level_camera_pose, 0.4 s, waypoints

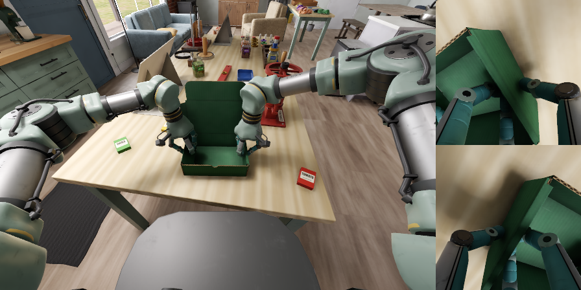R 100 473 399, -5 99 -10, -100 -4 7, 6, tips 0 -15 145, 6 6 143, -6 7 143. L -108 467 404, 22 97 -11, -98 22 -1, 16, tips 0 26 143, 7 -8 142, -7 -8 141. Base. Head 0 47. Camera 1297, 0 73 68, 100 0 0
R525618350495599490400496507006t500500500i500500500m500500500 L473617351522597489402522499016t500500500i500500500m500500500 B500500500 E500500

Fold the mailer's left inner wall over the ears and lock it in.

R525618350495599490400496507001t500507498i494493496m506492496 L472617351522597490402522499000t500499500i494508495m505506497
